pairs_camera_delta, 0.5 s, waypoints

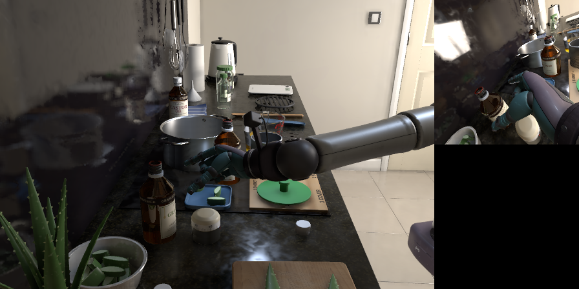R -56 64 878, -88 47 10, -12 -42 90, 71, tips 15 -12 123, 16 104 124, 6 44 76, -10 40 67, -21 38 63. Base. Camera 520, 0 -93 -37

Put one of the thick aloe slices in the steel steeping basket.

position x=+7 y=-1 z=+18 rotation rx=+4.9 ry=-3.1 rz=-7.7 grip=-26 thumb thumb_x=+0 thumb_y=+20 thumb_z=+1 index index_x=-1 index_y=-17 index_z=+1 middle middle_x=+0 middle_y=+0 middle_z=-2 ring ring_x=+0 ring_y=+0 ring_z=-1 little little_x=+0 little_y=+1 little_z=-3
